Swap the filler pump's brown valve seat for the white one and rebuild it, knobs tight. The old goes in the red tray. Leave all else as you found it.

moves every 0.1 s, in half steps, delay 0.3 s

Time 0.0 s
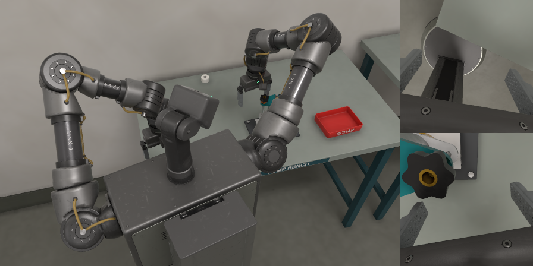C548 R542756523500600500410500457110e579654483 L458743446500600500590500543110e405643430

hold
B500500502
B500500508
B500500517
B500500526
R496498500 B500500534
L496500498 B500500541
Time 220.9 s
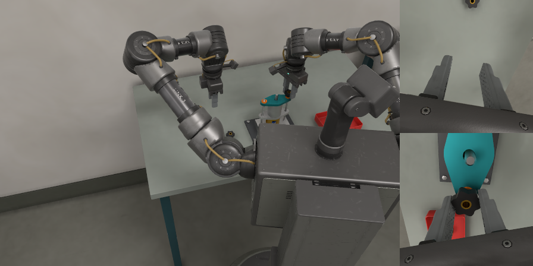C548 R575745519500600500441500580032e619654474 L501736501500600500523500403037e450654467

hold
R498500499500500500514
hold
hold
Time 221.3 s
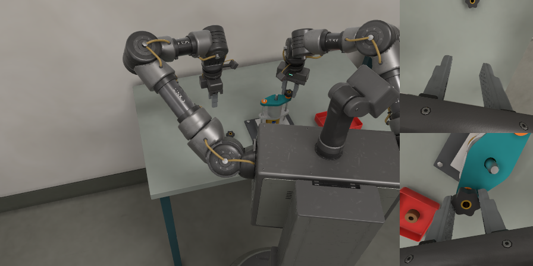C548 R575745519500600500412500548032e617652473 L501736501500600500523500403037e450654467

hold
R500500500500510500500
R500500500500548500500
R500500500500590500500
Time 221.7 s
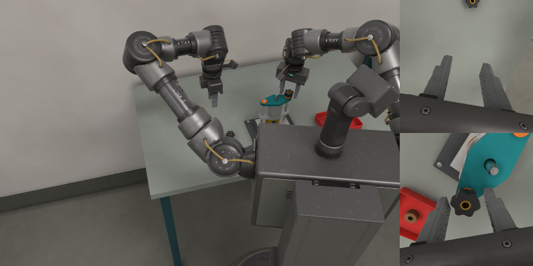C548 R575745519500600500412500547046e617652473 L500736501500600500523500403037e450654467

R500500500500616500500
R502498501500622500500
R502500501500622500500
R500500500500622500500
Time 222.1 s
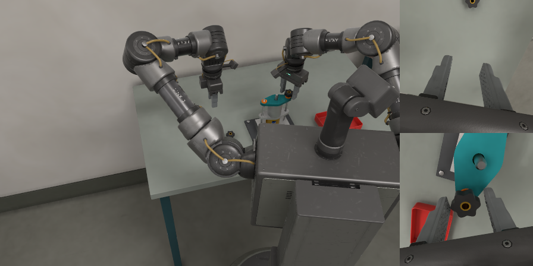C548 R575745519500600500447500585046e619655475 L500736501500600500523500403037e450654467

R500500500500622500500
R500500500500620500500
R501500498500620500500e507514508
R501500498500622500500e504502502
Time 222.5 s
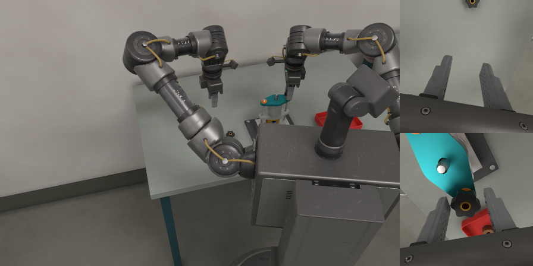C548 R575745519500600500519500598046e621659478 L501736501500600500523500403037e450654467

R500498500501622498500e499496497
R498500499501620498500e498500499
R498500499500620500500e498500499
R500500500500622500500e503500499
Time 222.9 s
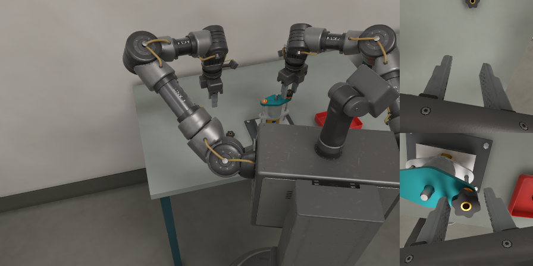C548 R575745519500600500591500542046e622662480 L501736501500600500523500403037e450654467

R502500501500622500500e502502501
R501500498500624500500e502502501
R500500500500620500500e500500500
R500498500500622500500e500500500
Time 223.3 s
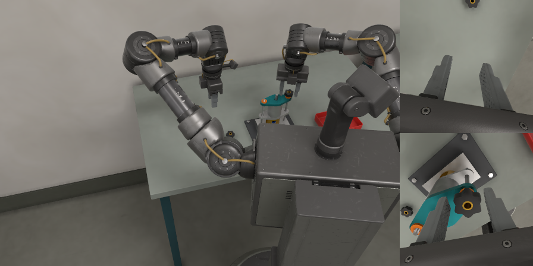C548 R575745519500600500595500470046e622662480 L500736501500600500523500403037e450654467

R500500500500622500500e500500500
R501500498500624500500e500500500
R500500500500620500500e499496497
R500500500500620500500e498498499
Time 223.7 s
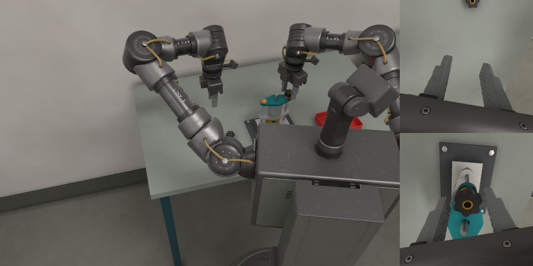C548 R575745519500600500531500405046e622663480 L500736501500600500523500403037e450654467

R500500500500622500500e500502500
R501500498500622500500e500500500
R500500500500622500500
R500498500500614500500e502502501
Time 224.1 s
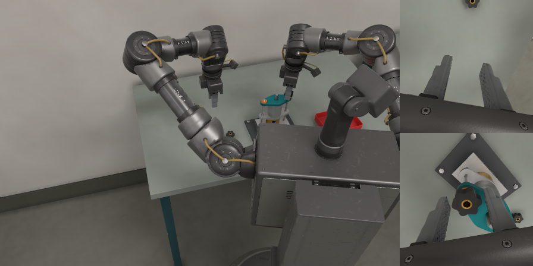C548 R575745519500600500450500414046e622662480 L500736501500600500523500403037e450654467

R500500500500574500500
R501500498500532500478
R501500498
hold
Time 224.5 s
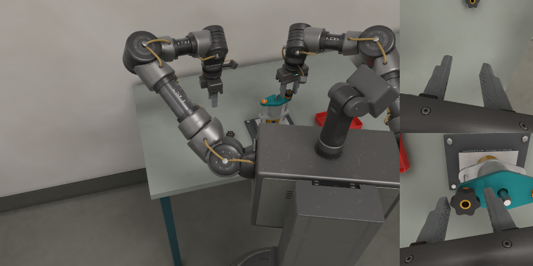C548 R575745519500600500406500466046e622663480 L500736501500600500523500403037e450654467

hold
hold
hold
R500500500500492500500
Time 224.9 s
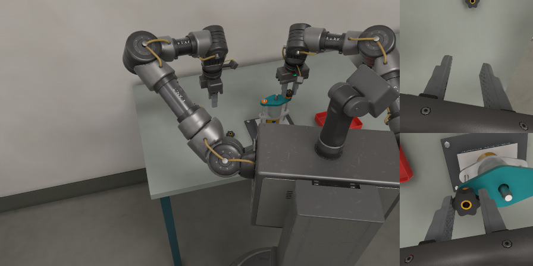C548 R575745519500600500404500472032e622663480 L501736501500600500523500403037e450654467

R500500500500454500500
R500500500500410500500e493476487
R500500500500384500500
R500500500500380500500
R500500500500378500500e488472480
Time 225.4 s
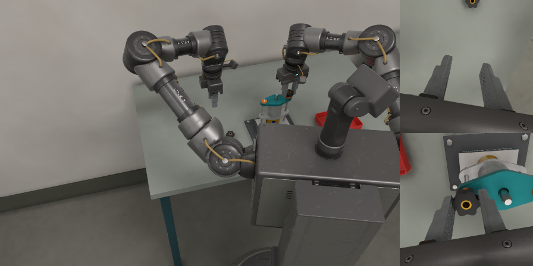C548 R575745519500600500417500444032e622661479 L501736501500600500523500403037e450654467

R500500500500376500500
R500500500500376500500
R500500500500378500500e496492495
R499500502500378500500e499500502
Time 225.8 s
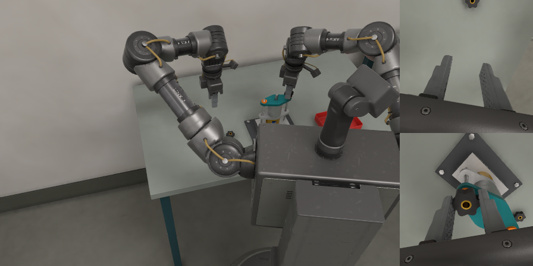C548 R575745519500600500475500403032e620657476 L501736501500600500523500403037e450654467

R499500502500378500500e501504503
R499500502500378500500e498500499
R499498502500378500500e498500499
R499498502500378500500e499500502
